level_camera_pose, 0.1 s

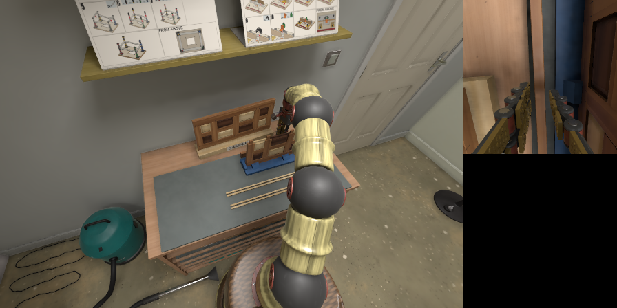R 292 837 785, 1 100 0, 34 0 -94, 26. Camera 947, 0 79 61, 100 0 0
R573709446501600500534500406026

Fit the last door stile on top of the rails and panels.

R573718446501600500534500406026
